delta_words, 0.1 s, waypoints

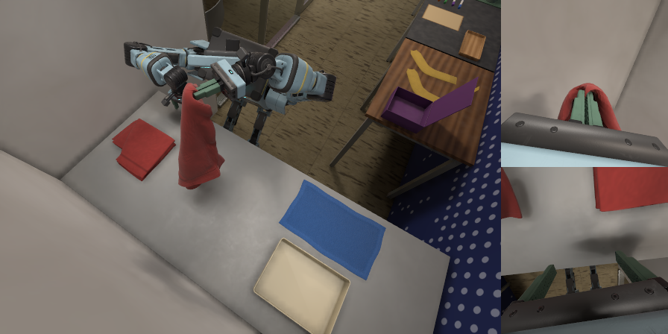R -275 891 714, 0 100 0, -89 0 45, 110. L -125 476 440, -83 0 -55, -55 0 83, 3. Base. Camera 1907, 3 90 43, 100 -4 0

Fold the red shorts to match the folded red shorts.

R right 0 L right 1 up 1 tipaway 0 close 3
